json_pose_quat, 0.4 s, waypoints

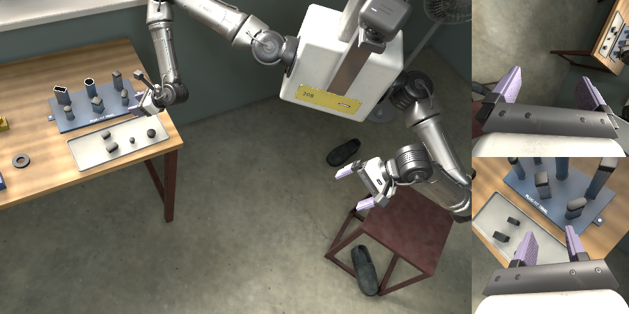R 195 -617 96, 0 -75 -66, -100 0 0, 49. L 427 83 318, 17 -54 -83, -51 -77 39, 94. Camera 968 -264 1175, -53 2 -85, -22 96 16
{"right": {"position": [0.195, -0.617, 0.096], "rotation": [0.290, 0.645, -0.644, 0.292], "gripper": 0.049}, "left": {"position": [0.427, 0.083, 0.318], "rotation": [0.251, 0.927, -0.232, 0.154], "gripper": 0.094}}

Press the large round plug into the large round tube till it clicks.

{"right": {"position": [0.242, -0.554, 0.083], "rotation": [0.314, 0.595, -0.688, 0.273]}, "left": {"rotation": [0.251, 0.927, -0.231, 0.154]}}
